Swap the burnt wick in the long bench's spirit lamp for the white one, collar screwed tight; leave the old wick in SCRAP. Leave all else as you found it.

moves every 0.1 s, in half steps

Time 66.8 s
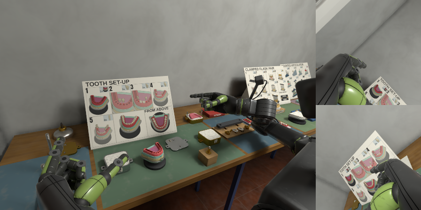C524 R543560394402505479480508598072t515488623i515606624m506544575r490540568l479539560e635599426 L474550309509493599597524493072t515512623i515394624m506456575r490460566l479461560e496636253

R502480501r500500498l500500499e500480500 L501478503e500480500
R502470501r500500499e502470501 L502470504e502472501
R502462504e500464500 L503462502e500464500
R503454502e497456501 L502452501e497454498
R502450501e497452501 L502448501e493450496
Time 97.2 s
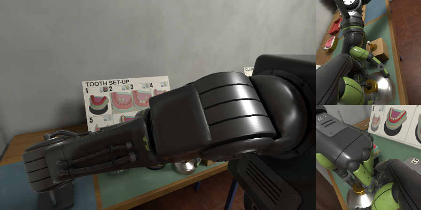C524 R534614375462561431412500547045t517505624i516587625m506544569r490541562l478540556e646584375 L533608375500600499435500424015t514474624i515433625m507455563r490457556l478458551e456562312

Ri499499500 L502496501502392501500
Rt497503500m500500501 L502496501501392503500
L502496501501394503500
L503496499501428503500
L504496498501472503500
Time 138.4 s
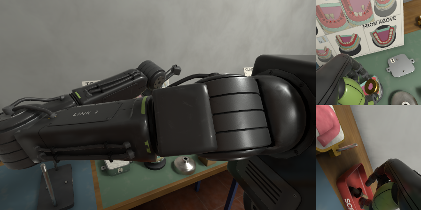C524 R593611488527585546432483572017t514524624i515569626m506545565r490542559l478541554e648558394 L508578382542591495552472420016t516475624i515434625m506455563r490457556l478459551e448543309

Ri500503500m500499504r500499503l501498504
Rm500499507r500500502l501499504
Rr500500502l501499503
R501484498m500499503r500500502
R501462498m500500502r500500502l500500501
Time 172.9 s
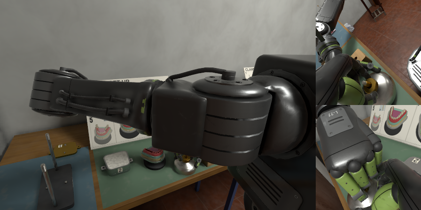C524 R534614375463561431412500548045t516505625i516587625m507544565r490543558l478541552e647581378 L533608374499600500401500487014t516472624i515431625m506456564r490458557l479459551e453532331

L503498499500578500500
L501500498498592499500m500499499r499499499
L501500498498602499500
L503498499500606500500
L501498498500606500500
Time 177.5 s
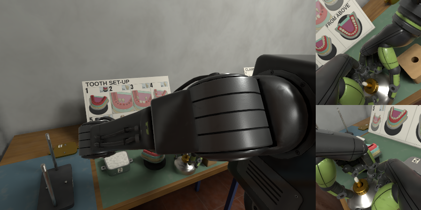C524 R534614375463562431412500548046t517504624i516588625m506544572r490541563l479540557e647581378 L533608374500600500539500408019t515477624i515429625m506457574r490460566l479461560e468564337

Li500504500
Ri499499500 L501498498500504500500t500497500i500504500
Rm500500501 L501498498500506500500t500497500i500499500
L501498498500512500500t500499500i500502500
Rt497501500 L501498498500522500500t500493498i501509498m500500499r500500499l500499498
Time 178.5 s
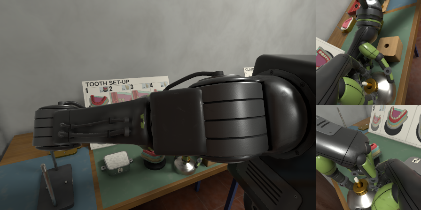C524 R534614374463562431412500547047t517504624i516588625m506544572r490540564l479540557e647581378 L533608374499600499459499409014t514473624i516432625m506457569r490460561l479461555e454548324

Rm500500499 L502500497501588498500m500500497r500500497l500500498
L502500497501580498500
Ri499499500 L501498498499572497500t503485496m500500497r500499497l500499498e499444522
Rt497502500m500500501 L501498498499566497500
Rr500500501 L500500500500562500500
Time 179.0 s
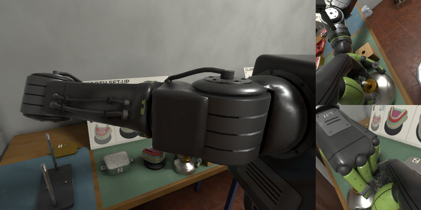C524 R534614374463562431412500547047t517504624i516588625m506544571r491540563l479540557e647581378 L533608374500600500412500452014t514473624i516432625m506456565r490460558l479460553e451533327

Rt497501500 L500500500500562500500m500499498r500499499l500499499
Rl500500501 L501500498500564500500e513516526
L501500498500568500500e514534524
Rt497502500 L501500498500580500500m500499499r500499499l500499499
L501500498500596500500
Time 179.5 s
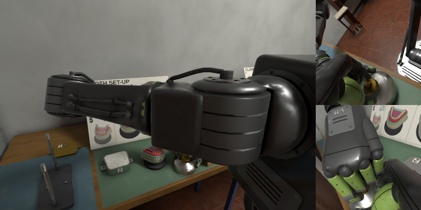C524 R534614374463562431412500547047t517504624i516589625m506544572r491540564l479540558e647581378 L533608374500600500401500514014t516473624i516432625m506455563r490459557l478459551e456535336

Rl500500499 L501500498500604500500
L501500498500604500500r499499499e554508575
L501500498500604500500
L500500500500604500500e565498572
L500500500500604500500
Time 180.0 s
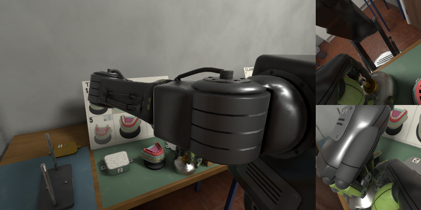C524 R534615374463561431412500547047t517504624i516589625m506544572r491540564l478540557e647581378 L533608374501600500467500594015t515473624i516432625m506455562r490457556l478458551e471537355

L500500500499598502500
L500500500499562502500
L498498499500522500500
L498498499502504501500
hold
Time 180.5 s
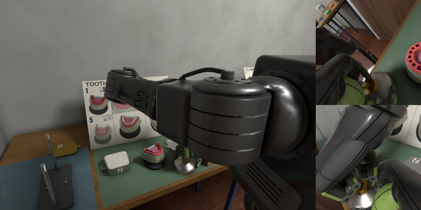C524 R534615374463562431412500547047t517504624i516589625m506544572r491540564l478540557e647582378 L533608374500600500504500600015t515473624i516432625m506455562r490457556l478458551e479537362

Lt502488497i501513497
L501500498500498500500t501495499i500505499
Rr499500499 L499500497500496500500t500501500i500499500
L499500497500488500500t500503500i501497500e495494497
L501500498500474500500t500505500i500496500
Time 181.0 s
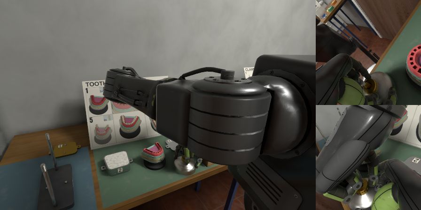C524 R534615374463562431412500547047t517504624i516589625m506544572r490540563l478540557e647581378 L533608374500600500497500600019t515476624i516429625m506455562r490457556l478458551e479537362

L501498498500450500500t501507500i500495500m500501505r500501502l500501501
L499498497500428500500t500505500i499497500m500501506r500502506l501502505
L499498497500412500500m500500506r500501504l501502504e445504448
L502498497500406500500m500500506r500501507l501501505
L502498497501402498500m500501505l500501504e440496431
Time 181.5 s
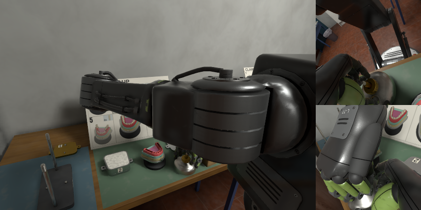C524 R534615374463562431412500547047t517504624i516589625m506544572r490540563l478540557e647581378 L533608374500600500429500571026t515481624i515426625m506456571r490460563l479460557e467538351

L501498498501400498500m500501504r500500504l500501504
L501498498500400500500r500500502l500500502
L502498497500402500500e458486432
L502498497503414499500
L503496499502426501500l501500500
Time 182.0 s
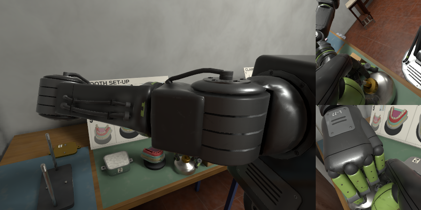C524 R534615374463562431412500547047t517504624i516589625m506544572r490540563l478540557e647581378 L533608374500600500400500490025t515481624i515425625m506457574r490460566l478461559e454535332

L504496498500430500500
Rr500500501 L505498496500430500500e486518460
L505498496500432500500e488548452
L503498499500430500500e497568452
L500498500500420500500e507572463
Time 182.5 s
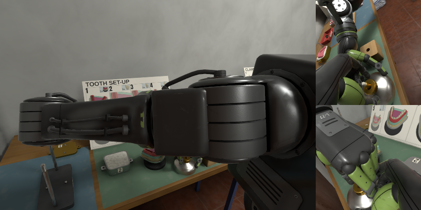C524 R534615374463562431412500547047t517504624i516589625m506544572r490540564l478540557e647581378 L533608374500600499428499431025t515481624i515425625m506457574r490460566l479461559e451543321

L500500500501412503500
L502498501502406501500
L502496504502400501500
L502498504501398503500
L502498501501402503500i500498500e570574567
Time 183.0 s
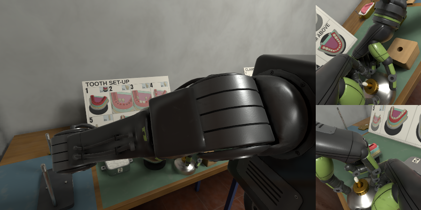C524 R534615374463562431412500547047t517504624i516589625m506544572r490540564l478540557e647581378 L533608374501600500510500401025t515481624i515426625m506457574r490460566l479461559e460562324

L501500498501436503500
L503500499500478504500
L502500497498496503500
Rr500501499
Rm500500499 Lt500496500i500504500
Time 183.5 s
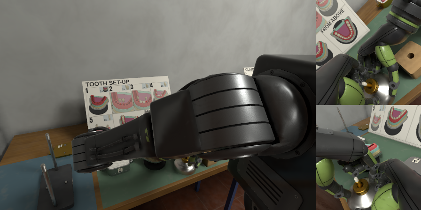C524 R534615374463562431412500547047t517504624i516589625m506544572r490540564l478540557e647581378 L533608374500600500529500404026t515481624i515425625m506457574r490460566l479461559e466568330

Ri500497501
Lt500496500i500504500
Rt496504500i499496500 L501498498500502500500t500496500i500504500
Rt496508501i499493500m500500498r500500499l501500499 Li500504500
Ri499493500m500500497r500500497l501501498 L501498498500502500500t500497500i500499500
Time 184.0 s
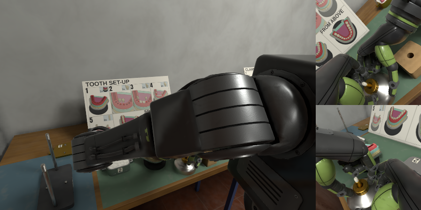C524 R534614375462562431412500548046t517504624i516588625m506544570r490541563l479540557e647581378 L533608374500600500528500404017t515476624i515430625m506457574r490460566l479461559e466568330

Rm500500497l501501498 L501498498500504500500t500496500i500499500
Rm500500497r500500497l500500498 L501498498500512500500t500501500i500501500
Rm500500497r500501497l500500498 L501498498500524500500t500496499i500507499m500500499r500500499
L501500498500548500500t501490498i501513498m500500497r500500497l500500497
L501500498500570500500t501487497i502515497e447438460
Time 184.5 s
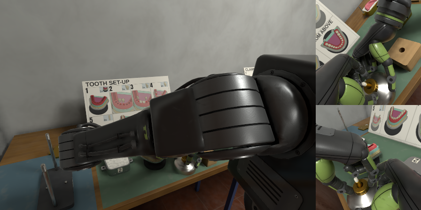C524 R534614375463561431412500547046t517505625i516588625m507544566r490542559l478541554e647581378 L533608374499600500500500400015t516474624i515431625m506457572r490460564l479461558e461564327

L502498497501586498500m500500497r500500497l501500497
L502500497499596497500t501486496i502515496m500500497r500500497l501499498
L502500497499594497500m500500497l501499498
L501498498499588497500m500500497r500500497l500500498e480438498
L501498498499580497500m500500497l500500498
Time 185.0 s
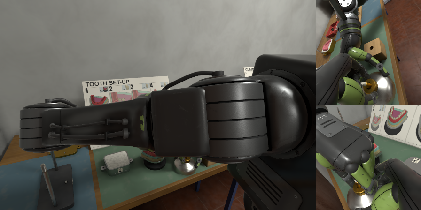C524 R534614375463562431412500547046t517505625i516588625m507544566r490542558l478541553e647581378 L533608374500600500425499434014t515473624i515432625m507457567r490460560l479460554e451545320

L501500498501574498500m500500497r500499497l500500498e499454530
L503500499500572500500
L500498500500574500500t501486497m500499498r500499498l500499498
L502498501501578498500
Rt495508499i500493500l500501499 L503500499500582500500
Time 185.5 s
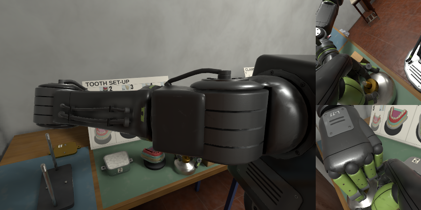C524 R534614375463562431412500547046t517505625i516588625m507544566r490542558l478541553e647581378 L533608374500600500400500490015t516474624i515432625m507456564r490459557l478459551e453538329

L501500498500592500500t499486496m500499499r500499499l500499499
L503500499498598499500
L503500499498600499500
Rt495506500i499495500 L503500499500596500500r499498499e553506572
Rt496504500i499497500l501499501 L503500499500584500500
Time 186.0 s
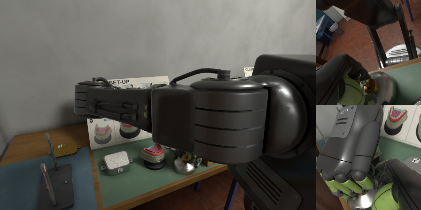C524 R534614375463562431412500548046t516504624i516588625m507544566r490542558l478541553e647581378 L533608374501600500435501576015t516473624i515432625m507455563r490457556l478458550e464541347

Ri499498500m500500501r500500501 L503500499499572502500
Rt497503500m500500503r500500502l501499502 L501500498501566503500
Rr500499503l500499502 L501500498502560501500e538496538
Rt496504500m500500502 L501500498502542501500
Ri499496500 L501500498499524502500t496487497
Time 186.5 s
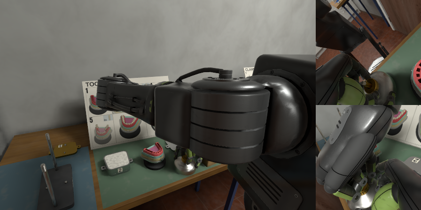C524 R534614374462562431412500548047t517504624i516589625m507544569r490541561l478540555e647581378 L533608374501600500480500598015t519473624i515432625m507455563r490457555l478458550e474541357

L501498498499512502500
Lt494487497
hold
Rt497503500i500497500
Ri500498500m500500501l501500501 L501500498500500500500t496491498i502510498
Rt497502500r500500501 Lt499498500i500502500
Rm500500502 L500500500500496500500t500501500i500498500
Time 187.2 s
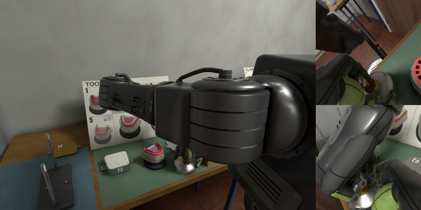C524 R534615374463562431412500548047t517504624i516589625m506544569r490541562l479540556e647581378 L534608374500600500483500598016t519474624i514432626m507455563r490457555l478458550e475541358

Ri499498500r500500501l500500501 L501500498500484500500t500503500i500497500
Rt497501500m500500502r500500501 L499498497500466500500t499507500i500494500m500500501r500501501l500500501
Rr500500502l500500501 L499498497500442500500t498510500i500492500m500501505r500502504l500502504e463500465
R501500498 L501498498502418501500t498507500i501495500m500500506l501503504
R503488499t497502500 L501498498500400500500t498503500m500500506r500502506l501501503
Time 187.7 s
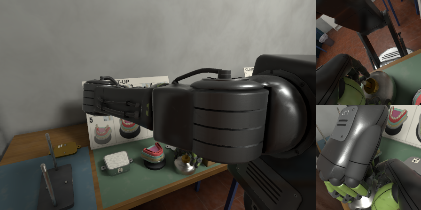C524 R534614375463562431412500548047t517504624i516589625m506544572r490541564l479540557e647581378 L533609374500600500442500582029t517483624i515423626m507455567r490459559l478460554e468541351

R506472506 L501498498500394500500m500500505r500500504l501500502e440494424
R516456525t499503500i499497500 L502498497500390500500t499500500m500501504r500500504
R526446540502500501500t501501500i500500501m500500503r500500502l500500502 L502496497502394501500m500501503l500500502
R532446546506502501500 L502498497501404498500r500500502
R525462533506502501500i500501500 L503498499501438498500r500500502l500500502e479488460
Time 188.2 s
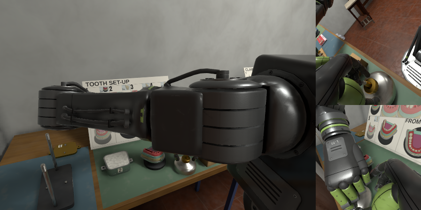C524 R539603383462564433413499549044t515506624i515588626m506544574r490541566l478539559e651576382 L533609374500600499400500492029t516483624i515423626m507456574r490459564l478460557e454540331

L503498499500476500500
Lm500500501r500501501l501500502
R501500498500500500500 L503498499
R501498498
R503496499t500497500i500503500 L501498498500498500500l500501501
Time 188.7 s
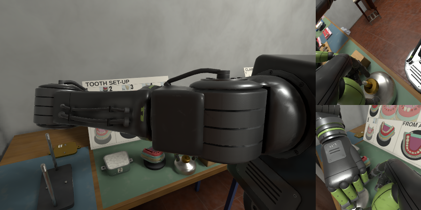C524 R540602384462564433413498548044t515506624i515588625m506544575r490541566l478540559e652575382 L533609374500600499401500487029t516483624i515423626m507456574r490460566l479460559e453538329

R512484511504502500500 L501498498500488500500
R524472527512504500500 L502498497502476501500
R534466540521506500500 L502498497503476499500
R543466550530508501500 L503498499501480498500
R545470551533508498500 L503498499495482497500
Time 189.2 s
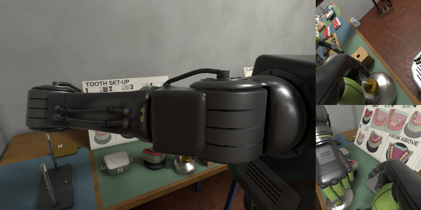C524 R548595395459575448415489552048t515504624i515590625m506544575r490541566l478540559e659570384 L533609374501600499405501469029t516483624i515423626m507456574r490460566l478461560e452538326

R544474548533508498500 L500498500488480493500
R540476543535508499500 L497500501485476489500
R537476540535508499500 L497500501484472488500
R535476536535508499500 L499498502482472487500
R532478532533508498500 L499498502482472487500
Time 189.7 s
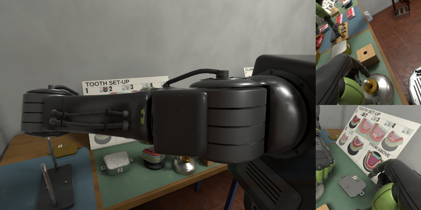C524 R558590408457588478419473552048t515504624i515590625m506544575r490541566l478540559e669563382 L533609375513598486416504447029t516483624i515423626m507456574r490460566l478461560e451539323

R530480529533508498500 L498500499482472487500
R529482526535506499500 L498500499482472487500
R528484523535506499500 L497500501482472487500
R525482521535506499500 L497500501482472487500e498500492
R522482517533506498500 L498500499484474488500
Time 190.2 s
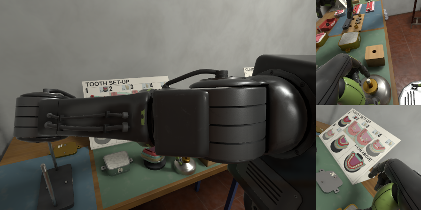C524 R564586415458590507421459547048t515504624i515590625m506544575r490541566l478540559e676562379 L533609375529592475431502427029t516483624i515423626m507456574r490460566l478461560e450540320

R520484514533506498500 L498500499487478490500
R514488508528504500500 L499500497492488493500
R511492504521502500500
R506496501510502499500 L501498498500500500500
hold
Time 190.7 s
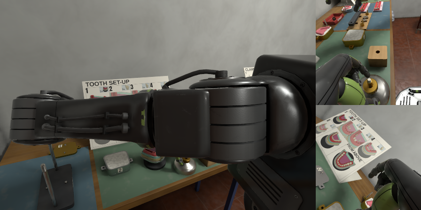C524 R568583419459587528423451540048t515504624i515590625m506544575r490541566l478540559e679563375 L533609374536589473439500420029t516483624i515423626m507456574r490460566l478461560e450540319

hold
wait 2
Lt499495500i499505500
hold
R501498498502500501500 Lt500495500i500506500
Lt500495500i500506500
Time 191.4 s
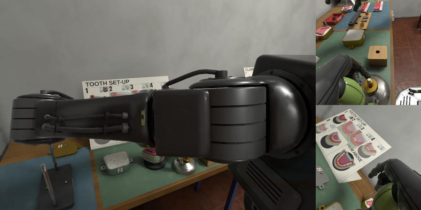C524 R568583419459587529423451540048t515504624i515590625m506544575r490541566l478540559e679564375 L533609374536589473439500421022t515479625i515428626m507456574r490460566l478461560e450540319

Lt500496500i500506500
Lt500496500i500506500
Lt500495500i500501500
Lt500493499i501508498m500500499l501500499
Lt501486496i502516495m500500497r500500497l501500497
Lt502479493i504523492
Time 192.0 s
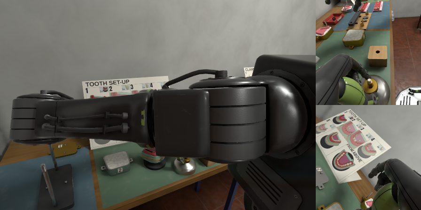C524 R568583419459587529423450539048t515504624i515590625m506544575r490541566l478540559e679564375 L533609374536589473439500421015t515475625i515433625m507456573r490460565l479461559e450540319

Lm500500497r500500497l501500497
L501488498t502478493i504522493m500500497r500500497l501499497
L501474498m500500497
L498452499500498500500m500500497r500500497l500500498
L493430500500496500500m500500497r500499497l500500498
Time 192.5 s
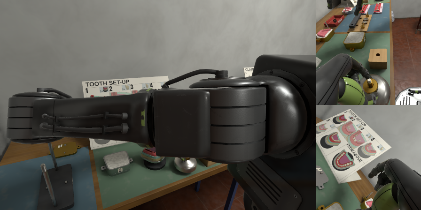C524 R568583419459587529423450539048t515504624i515590625m506544575r490541566l478540559e679564375 L532604374536589473440500420014t515474624i517433626m507456568r490460560l479460554e449538317

L486412501500494500500
L476406502500492500500t503479494m500500497r500499498l500499498e490462469
L461408503500486500500e490460457
L445414503500482500500
L431426504500480500500m500499498r500499499l500499499
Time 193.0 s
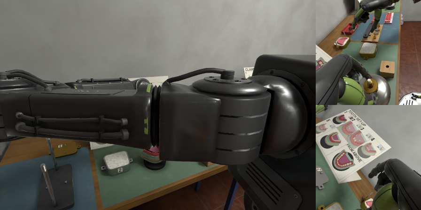C524 R568583419459587529423450539048t515504624i515590625m506544575r490541566l478540559e679564375 L523580376539589477449501414014t515474624i517433626m507456565r490459557l478460552e446529306

L422438508498480499500
L413448510497480501500
L411456511499482502500t504479494r499499499
L405462513500482500500
L405468513500480500500
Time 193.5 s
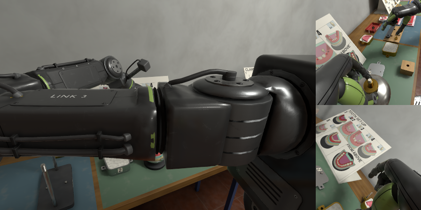C524 R568583419459587529423450539048t515504624i515590625m506544575r490541566l478540559e679564375 L499567379543589484466500406015t516474624i517434626m507455563r490458556l478459551e446526292

L405470513500480500500
L403472513499480502500
L403476516499478502500
L403480516501474503500
L405482517502472501500
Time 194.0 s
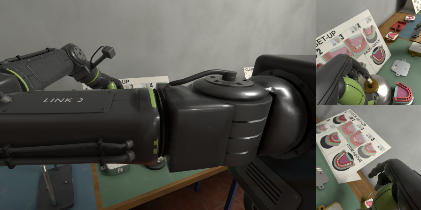C524 R568583419459587529423450539048t515504624i515590625m506544575r490541566l478540559e679564375 L472560384545589494486500401015t517474624i517434626m507455563r490458556l478459551e446525288

L406484515500470500500
L411488518499468502500
R504498498 L416492519499464502500
L423494518501464503500
L427498518501464503500
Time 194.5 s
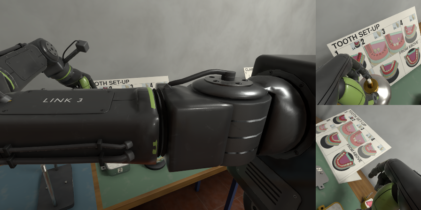C524 R568583419459587529423450539048t515504624i515590625m506544575r490541566l478540559e679564375 L447558390545589508518500402015t517474624i517434626m507455563r490458556l478459551e446525289

L432502519502464501500
L436506519500464500500
L441508519499464502500
L443510518501462503500
L445516519501462503500
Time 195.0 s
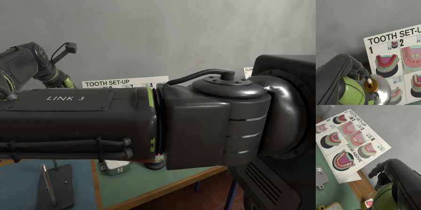C524 R568583419459587529423450539048t515504624i515590625m506544575r490541566l478540559e679564375 L429561396539589523551500414015t517474624i517434626m507455563r490458556l478459551e446526292

Re499498502 L447518520502464501500e498496520
L449522521502464501500
L451522521501464503500
L454530520499464502500
L455532523500464500500
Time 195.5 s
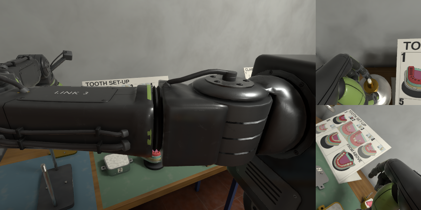C524 R568583419459587529423450539048t515504624i515590625m506544575r490541566l478540559e679563375 L413568403529589535577500436015t517474624i517434626m507455563r490458556l478459551e446526298

L458536525500464500500
L460542526499462502500
L462548527501462503500
L465554526501464503500
L467558525499464502500
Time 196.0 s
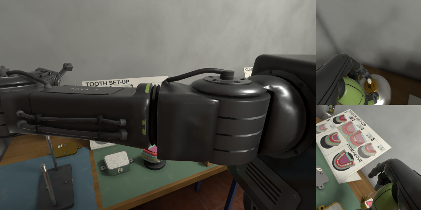C524 R568583419459587529423450539048t515504624i515590625m506544575r490541566l478540559e679563375 L401581411516589543594500466015t517474624i517434626m507455563r490458556l478459551e447529310

L471564527500462500500e516522573
L476576526500464500500e522528579
L480582523499470502500e530540577
L489576515499480502500e529542563
L496562507501488503500e523538548
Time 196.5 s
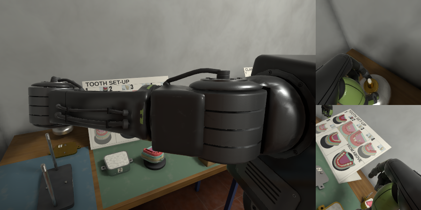C524 R568583419459587529423450539048t515504624i515590625m506544575r490541566l478540559e679564375 L394600417504589545600499492015t517474624i517434626m507455563r490458556l478459551e453537329

L500542500
L504524498
L504508498500500500500
hold
hold
